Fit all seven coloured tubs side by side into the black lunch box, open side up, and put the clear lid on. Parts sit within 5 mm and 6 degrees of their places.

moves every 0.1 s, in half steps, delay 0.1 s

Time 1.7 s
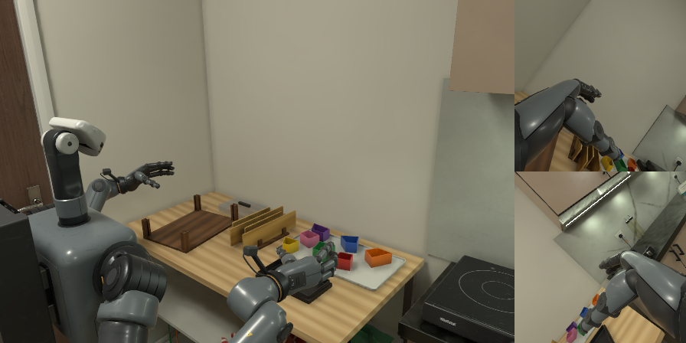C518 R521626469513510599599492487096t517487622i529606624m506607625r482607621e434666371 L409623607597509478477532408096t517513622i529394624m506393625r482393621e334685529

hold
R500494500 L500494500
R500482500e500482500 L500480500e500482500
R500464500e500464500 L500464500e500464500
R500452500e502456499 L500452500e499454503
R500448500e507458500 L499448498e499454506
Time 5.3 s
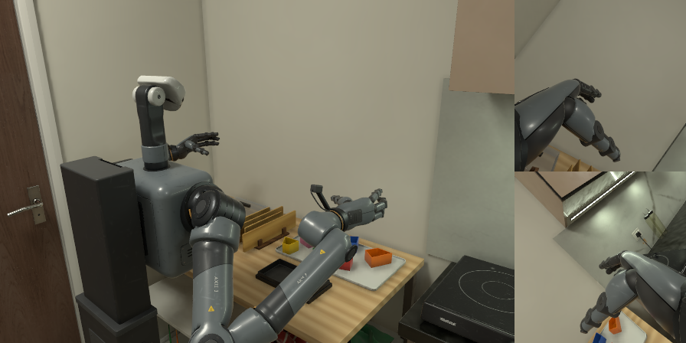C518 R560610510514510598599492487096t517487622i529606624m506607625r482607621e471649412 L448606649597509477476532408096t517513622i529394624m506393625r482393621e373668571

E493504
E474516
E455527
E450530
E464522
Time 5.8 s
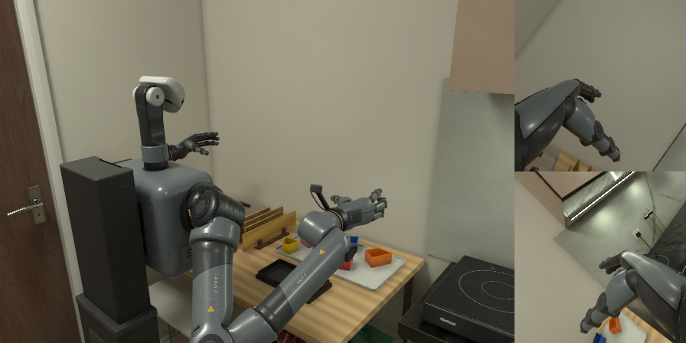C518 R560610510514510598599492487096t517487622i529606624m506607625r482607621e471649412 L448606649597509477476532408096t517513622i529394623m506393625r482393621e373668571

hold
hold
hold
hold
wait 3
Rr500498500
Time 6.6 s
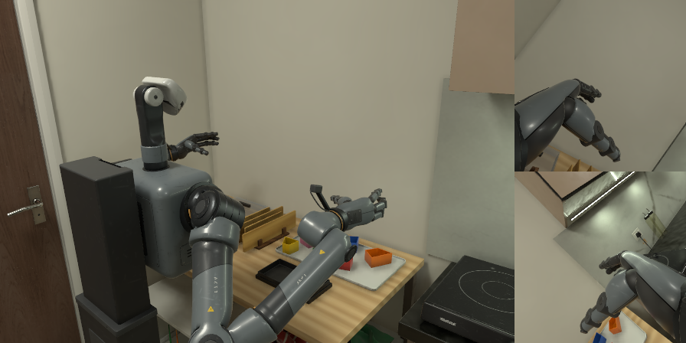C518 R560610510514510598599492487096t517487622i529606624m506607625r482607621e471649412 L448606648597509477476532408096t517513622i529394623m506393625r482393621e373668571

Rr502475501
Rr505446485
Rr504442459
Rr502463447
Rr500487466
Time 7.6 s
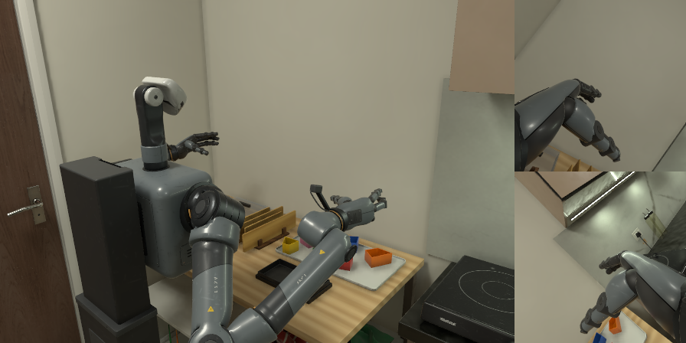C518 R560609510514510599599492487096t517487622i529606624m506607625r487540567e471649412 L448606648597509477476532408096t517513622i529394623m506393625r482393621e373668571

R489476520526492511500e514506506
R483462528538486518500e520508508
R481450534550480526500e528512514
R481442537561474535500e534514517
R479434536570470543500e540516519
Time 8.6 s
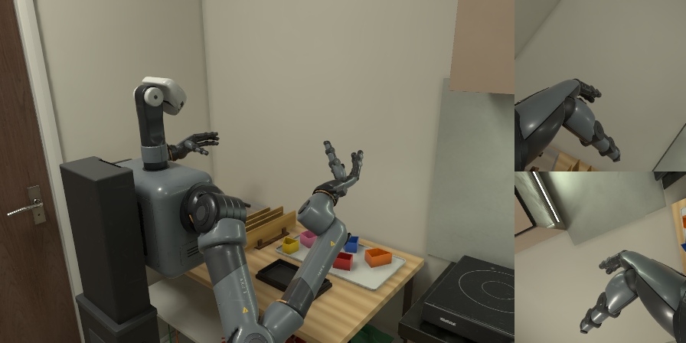C518 R552579523505417555571542557096t517487622i529606623m506607625r487540567e489655421 L448606648597509478476532408096t517513622i529394623m506393625r482393621e373668571

R523484537582440597500
R529504548576438602500e563500539
R528526563569438607500e564494537
R525546578563440612500e563490539
R515566590554444614500e563484539
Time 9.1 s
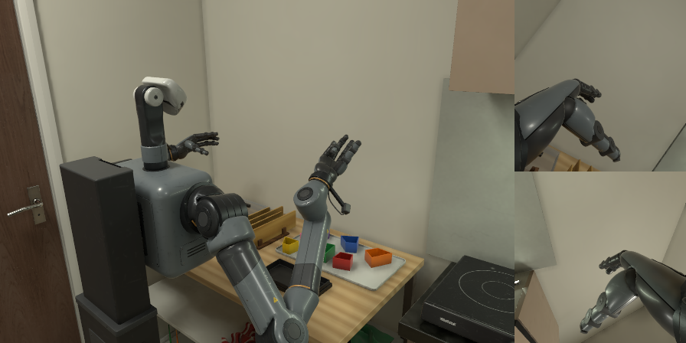C518 R561579534569429514491510599096t517487622i529606623m506607625r487540567e506657432 L448606649597509478476532408096t517513622i529394624m506393625r482393621e373668571

R502582598545448614500e558480538
R488594598538456613500e556478538
R476600594529466610500e553474535
R466604584521476604500e550472532
R460606570514484597500e544470529
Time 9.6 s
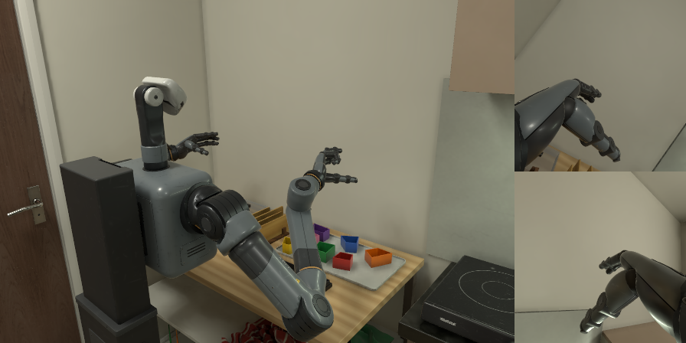C518 R559606561592513536475449582096t517487622i529606623m506607625r487540567e521652444 L448606649597509478476532408096t517513622i529394623m506393625r482393621e373668571

R455604557507492590500e540472528
R458596543501498579500e536472526
R459588530497504569500e531472522
R465578519495508559500e526474520
R469566512495510548500e521478515
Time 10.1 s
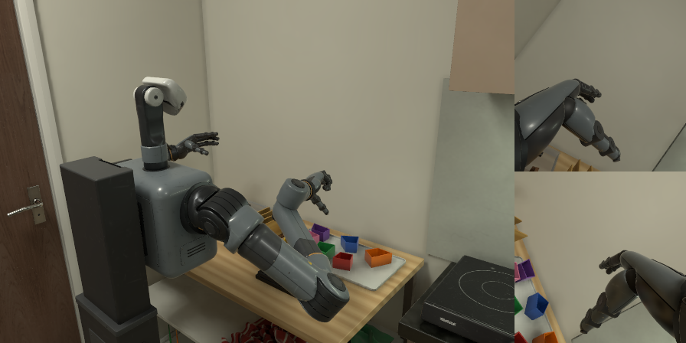C518 R547634574559571540516442580096t517487622i529606623m506607625r487540567e531646451 L448606649597509478476532408096t517513622i529394623m506393625r482393621e373668571

R476554505495510537500e517482514
R483540500493510527500e513486510
R487528499495508520500e509490508
R493514499e506494503
R499506499
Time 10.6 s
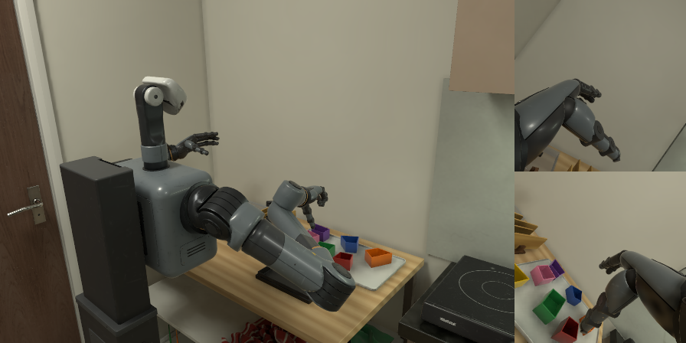C518 R541647574539586531538454580096t517487622i529606623m506607625r487540567e535641455 L448606649597509477476532408096t517513622i529394623m506393625r482393621e373668570

R500500500500500500500
hold
hold
R501488507500500503500t500503501i500497501m500497500
R504478518500500506500t500508502i499492501m500491500
R512476545499502510500t500512502i499489501m500488500
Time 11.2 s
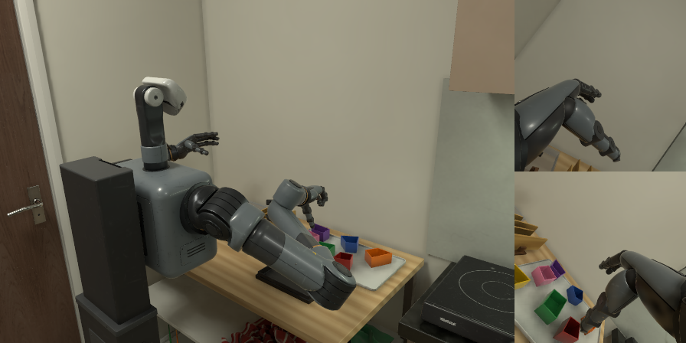C518 R541646575538587531538454580096t517489622i529604624m506605625r487540567e535641455 L448606648597509477476532408096t517513622i529394623m506393625r482393621e373668571

R518480571500502514500t500510501i499488500m500488500
R521486590502502518500t500511500i499489500m500488500
R524494599502504524500t500509500i499489500m500488500
R524498602502504527500t500510500i499488500m500488500e500488598
R524500602505504530500t500510500i499489500m500488500e495482593
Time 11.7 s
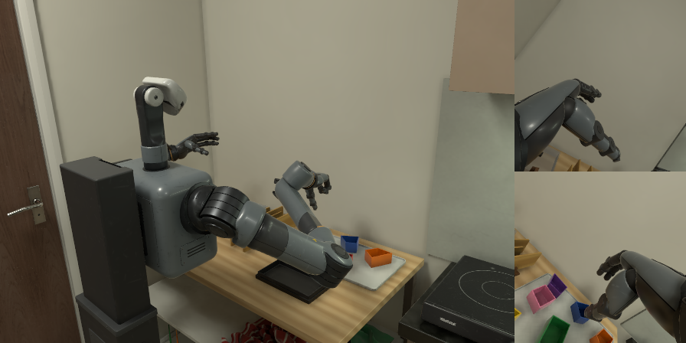C518 R546643597523592530548462579063t517506624i527585625m506585625r487540567e538641476 L448606649597509478476532408096t517513622i529394623m506393625r482393621e373668571

R525508600505506532500t500509500i499488500m500488500
R527520596505506535500t500509500i499488500m500488500
R524538587507506535500t500509500i499488500m500488500
R522554580509506534500t500510500i499494500m500495500
R521574565509506531500t500511500i500496500m500495500
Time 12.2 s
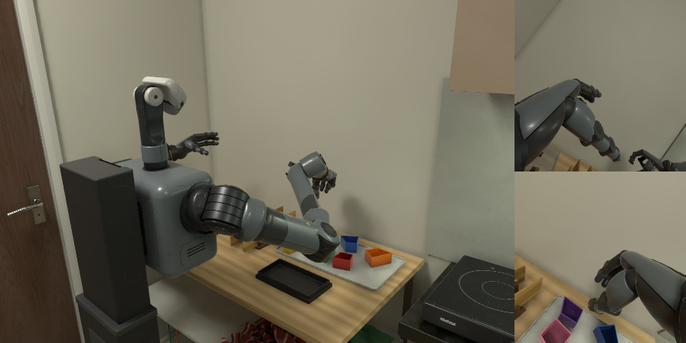C518 R551648623495594532561477576030t517520624i525566625m506566625r487540567e534637500 L448606649597509478476532408096t517513622i529394623m506393625r482393621e373668570

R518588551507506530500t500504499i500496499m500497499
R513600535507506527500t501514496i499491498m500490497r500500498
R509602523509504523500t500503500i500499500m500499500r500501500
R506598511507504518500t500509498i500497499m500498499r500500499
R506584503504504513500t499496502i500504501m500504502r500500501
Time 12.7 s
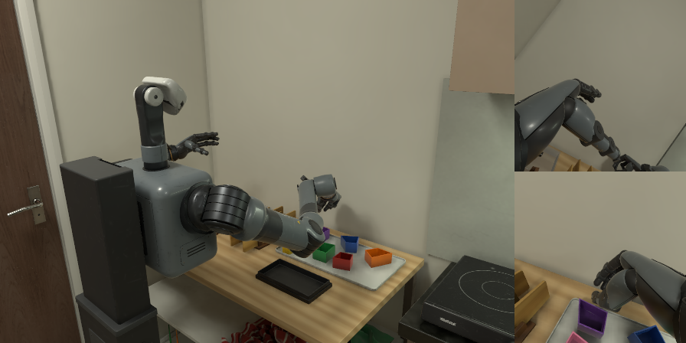C518 R554672634473588538568489573011t518533623i525560624m506560624r487541566e526639511 L448606649597509478476532408096t517513622i529394623m506393625r482393621e373668570

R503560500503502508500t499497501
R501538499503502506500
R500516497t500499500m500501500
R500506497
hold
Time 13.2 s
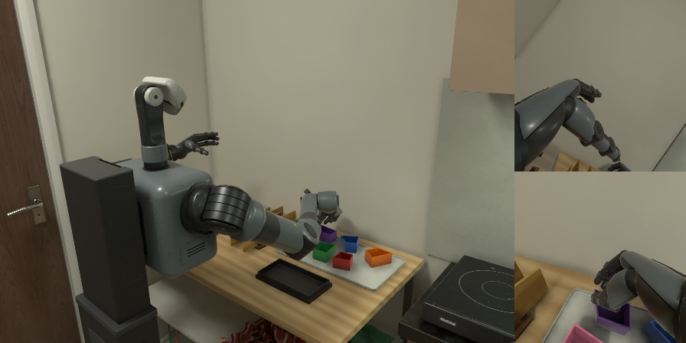C518 R554683635468586541570492571016t517531624i525563625m506563625r487540567e522642512 L448606649597509477476532408096t517513622i529394623m506393625r482393621e373668570

R500500500
hold
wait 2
R503484497
R510472493e515492490
R529476481500502500500e522492483
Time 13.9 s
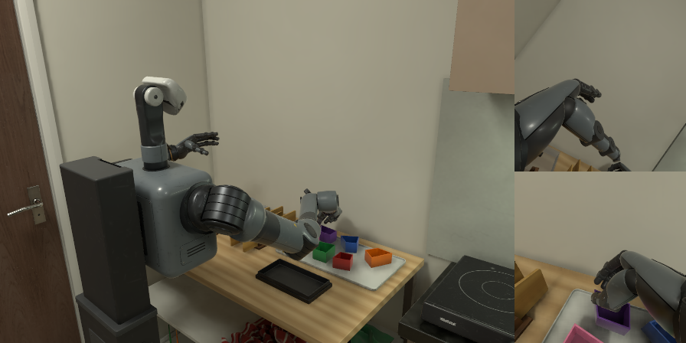C518 R554682635468586541570492571016t517531623i525563625m506563625r487540567e522642512 L448606649597509477476532408096t517513622i529394623m506393625r482393621e373668570

R545492471500504500500e521496479
R537510477500504500500
R515520490
R503518497
hold
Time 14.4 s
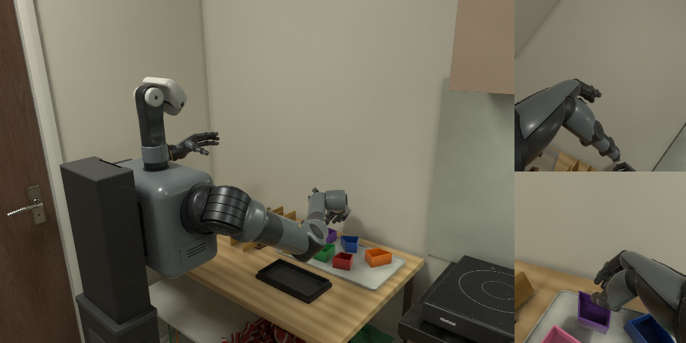C518 R562682630469586541571492570016t517531623i525563625m506563625r487540567e526641509 L448606648597509477476532408096t517513622i529394623m506393625r482393621e373668571

hold
hold
hold
hold
hold
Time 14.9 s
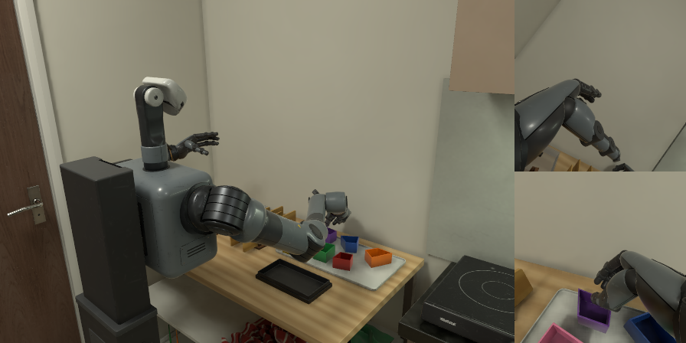C518 R562683630470586541571492570016t517531623i525563625m506563625r487540567e526641509 L448606649597509477476532408096t517513622i529394623m506393625r482393621e373668571

R500506500500502500500
R500514500
R500524497
R500530497
R501532499500502500500
R500526500t500503500i500497500m500497500
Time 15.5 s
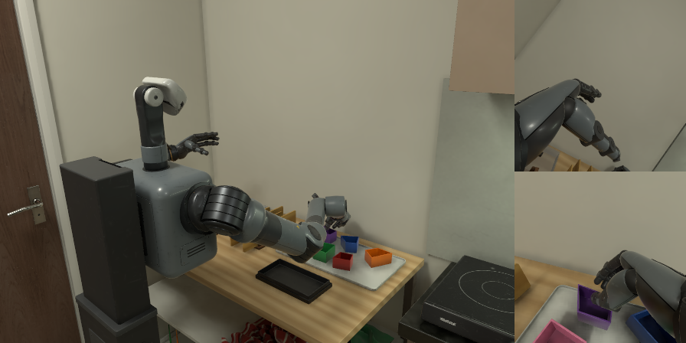C518 R562688630470586542572492569016t517531623i525563625m506563625r487540567e524643510 L448606649597509477476532408096t517513622i529394623m506393625r482393621e373668571

R500518500t500505500i499495500m500495500
R500512500t500505500i499494500m500495500
R500506500t500505500i499494500m500495500
Rt500504500i499494500m500495500
Rt500504500i499495500m500495500
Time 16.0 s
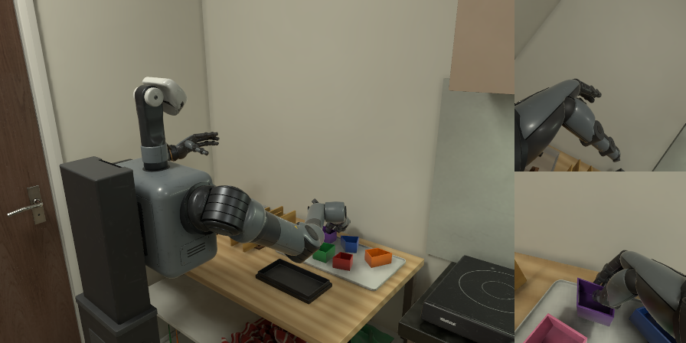C518 R562692630470586542572492568005t517536624i524557625m506558625r487540567e523643510 L448606649597509477476532408096t517513622i529394623m506393625r482393621e373668571

Ri500498499m500495500
Rt501513496i499492497m500495497r500500499
Rt503526488i499486493m500489493r500500497
Rt505535481i498481491m500485490
Rr500500497
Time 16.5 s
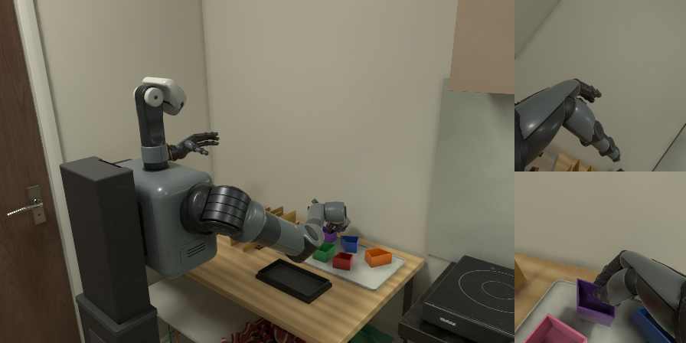C518 R562692630470586542572492568000t516539623i524553625m506553624r487540565e523643510 L448606649597509477476532408096t517513622i529394624m506393625r482393621e373668571

Ri498480491m500484491r500500497
Rt506533482m500484490r500500497
R500496500i498479490r500500497
R500484500
R499466499r500501497
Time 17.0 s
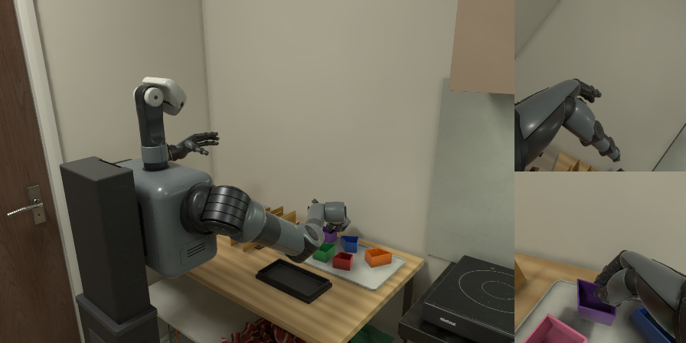C518 R562692630470586542572492568000t516540623i524553625m506553624r487540560e523643510 L448606649597509477476532408096t517513622i529394623m506393625r482393621e373668571

R496440493
R493424482
R482438449m500484491r500501499
R468464415e522534401
R462486396500498500500
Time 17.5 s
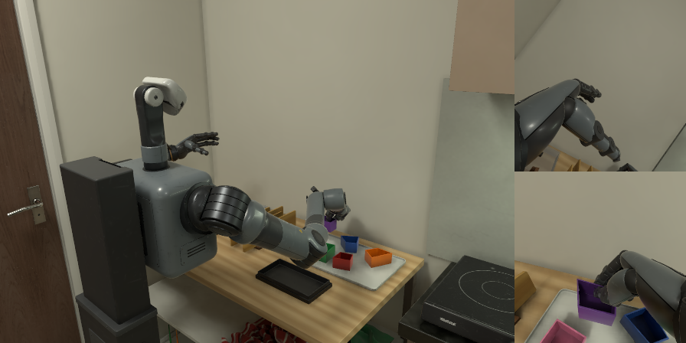C518 R560677625471586542573491568000t516540623i524553625m506553624r487542557e527645502 L448606649597509477476532408096t517513622i529394623m506393625r482393621e373668571

R459496393500498500500
R459502396
R459502396
R459502396
R459502393
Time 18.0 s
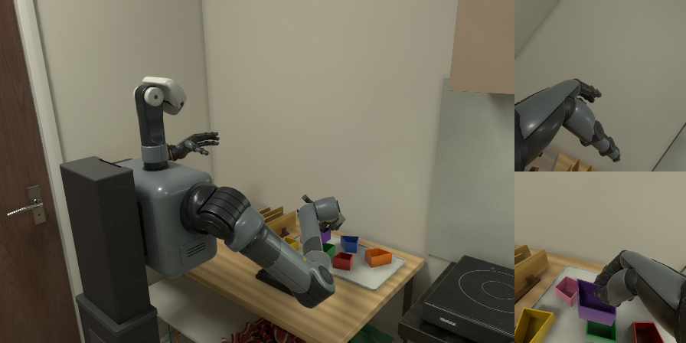C518 R550675597471586543573491568000t516540623i524553625m506553624r487542557e527654472 L448606649597509477476532408096t517513622i529394623m506393625r482393621e373668571

R459502393
R459502393e475488391
R458504394
R458504394497498500500
R459504393
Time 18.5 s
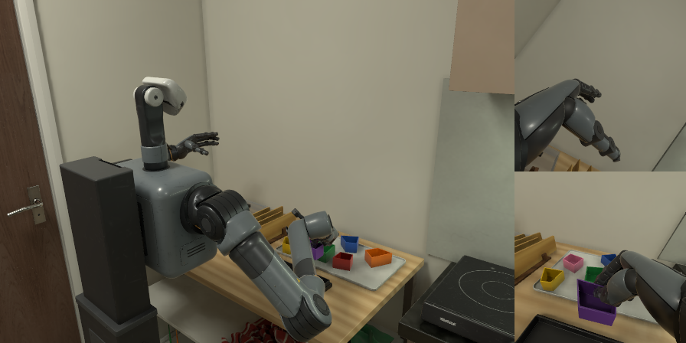C518 R539675568471586543573491568000t516540623i524553625m506553624r487542557e519653443 L448606649597509477476532408096t517513622i529394624m506393625r482393621e373668571

R461508394
R464518408
R471526427
R483532455
R496532482
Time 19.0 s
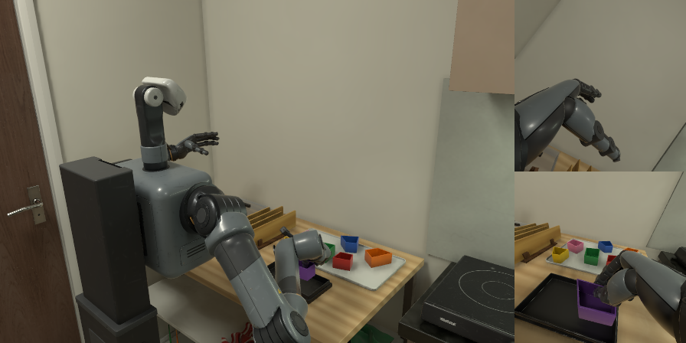C518 R529678543471586542573491568000t516540623i524553625m506553624r487542557e504645418 L448606648597508477476532408096t517513622i529394623m506393625r482393621e373668571

R500520497
hold
hold
hold
hold
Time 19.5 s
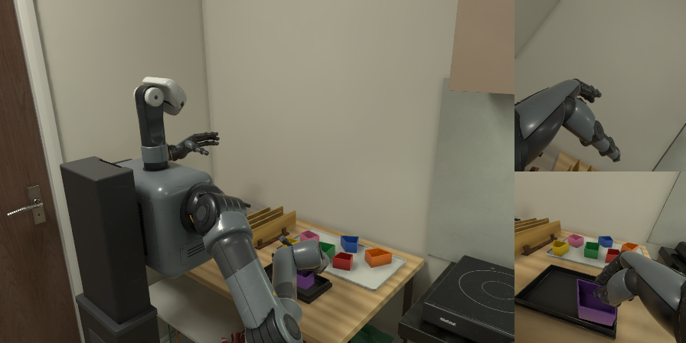C518 R529683541471586542573491568000t516540623i524553625m506553624r487542557e501644416 L448606649597509477476532408096t517513622i529394623m506393625r482393621e373668571

Rt507533482r500501499
hold
hold
R500500500
R503504500501502501500
R506508500501504501500
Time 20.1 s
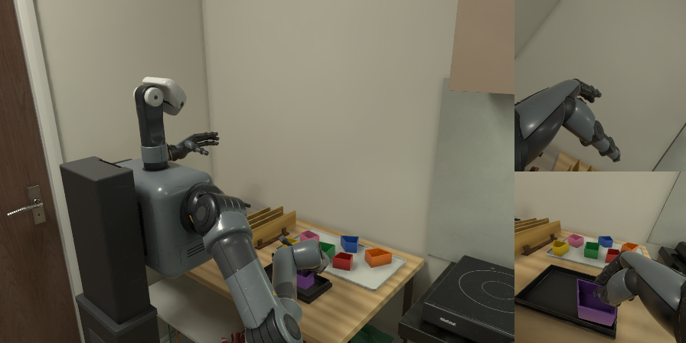C518 R529683541471586542573491568000t516540623i524553625m506553624r486543556e501644416 L448606649597509477476532408096t517513622i529394623m506393625r482393621e373668571

R507508501501504501500
R507508501501504501500
R507508501501506501500
R506510500
R503512500
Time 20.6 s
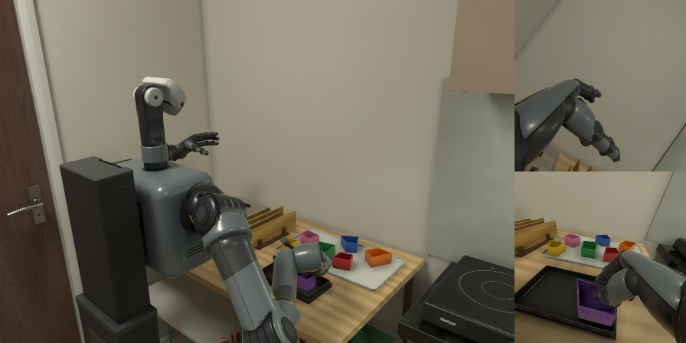C518 R531685541472585545576492565000t516540623i524553625m506553624r486543556e499647417 L448606649597509477476532408096t517513622i529394623m506393625r482393621e373668571

R500512500
R499510499
R499510496
R500510494
R501510496
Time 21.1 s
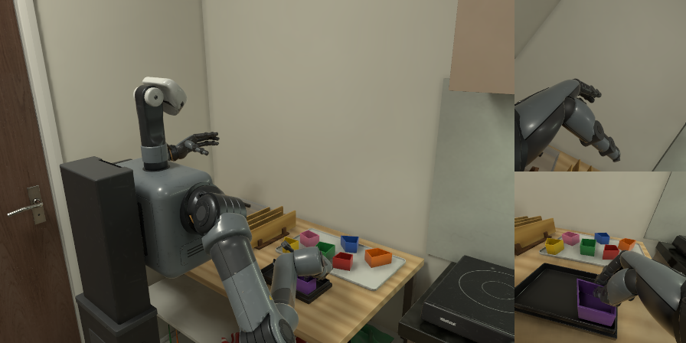C518 R531688540472585545576491564000t516540623i524553625m506553624r486543556e498647417 L448606649597509477476532408096t517513622i529394623m506393625r482393621e373668571

R500510497
R500512497
R500510497
R500508497
R500508497
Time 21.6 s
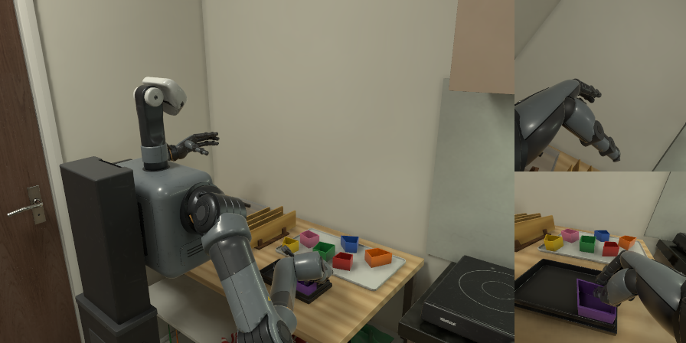C518 R531691540472585545576491564000t516540623i524553625m506553624r486543556e497648417 L448606649597509477476532408096t517513622i529394623m506393625r482393621e373668571

R500506500
R500504500
hold
hold
Rt505524489i499484493m500489494
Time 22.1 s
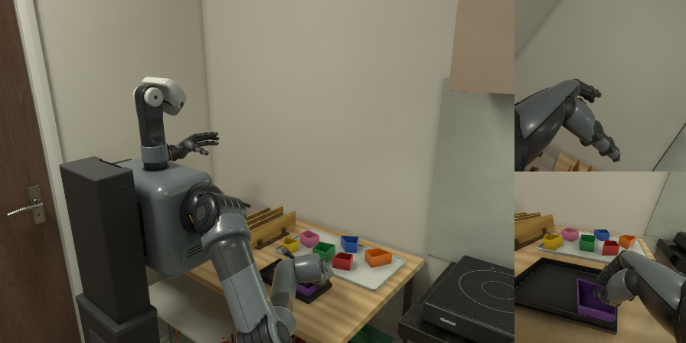C518 R531692540472585545576491564000t516540623i524553625m506553624r486543556e497648417 L448606648597509477476532408096t517513622i529394623m506393625r482393621e373668571

Rt501507498i500495499m500497499
Rt500499500i500501500m500501500
Rt500499500i500501500m500501500
Rt500499500i500502500m500502500
Rt500498500i500502500m500502500
Rt500494499i501508499m500506499r500499502
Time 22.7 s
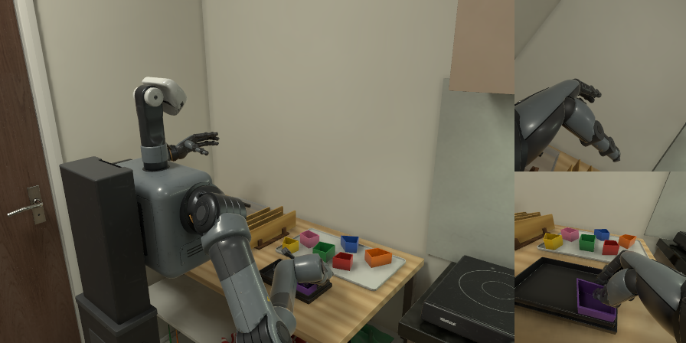C518 R531692540472585545576492564001t516538623i524556626m506555625r486543556e497648417 L448606649597509477476532408096t517513622i529394623m506393625r482393621e373668571

Rt500491500i501509500m500507500r500498506
Rt500494500i501506499r500497506
Rt500498501i500502500r500498506
Rr500499505
hold
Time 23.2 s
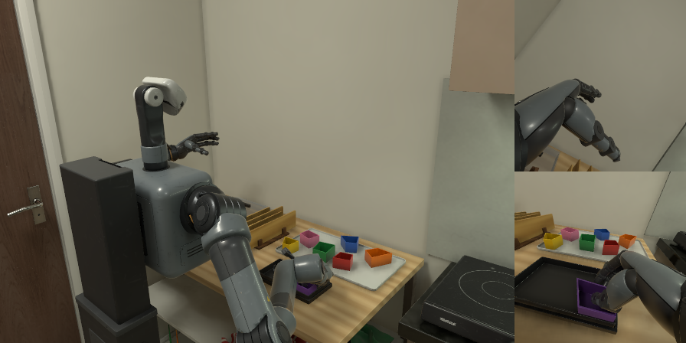C518 R531692540472585545576491564016t516530623i525563625m506562625r487540563e497648417 L448606649597509477476532408096t517513622i529394623m506393625r482393621e373668571

R500498500
hold
R500496500r500500501
R500484500
R501466501
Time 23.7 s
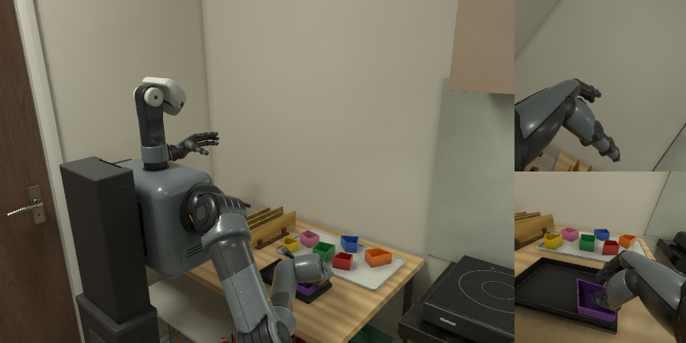C518 R531692540472585545576491564016t516531624i525563625m506563625r487540566e497648417 L448606649597509477476532408096t517513622i529394623m506393625r482393621e373668571

R511444511496494496500
R526432522491486492500
R549444539489478489500e611448536
R564464552486472486500e618446554
R567476554484470485500
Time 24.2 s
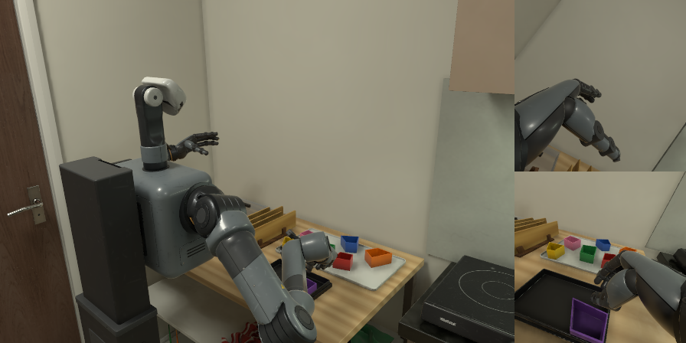C518 R536679544473589537569491572016t516531624i525563625m506563625r487540567e512641420 L448606648597508478476532408096t517513622i529394623m506393625r482393621e373668571

R561484549486472483500
R554488542487472482500
R547494538488472480500
R544496538490470482500
R543498536491470480500
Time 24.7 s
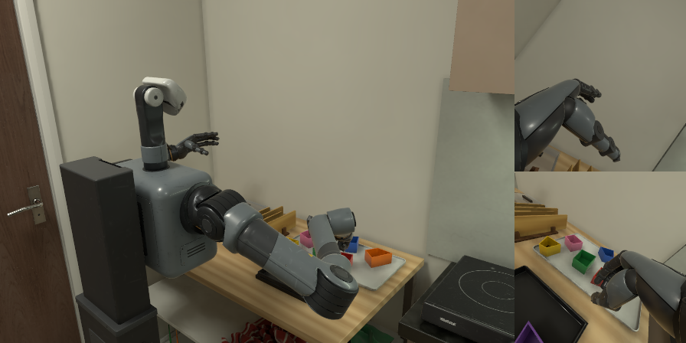C518 R552676556480596518545493589016t516531624i525563625m506563625r487540567e533631437 L448606648597509478476532408096t517513622i529394623m506393625r482393621e373668571

R541498535493472479500
R540498534493472479500
R539498532493472479500
R539498532494472477500
R541498535497470477500
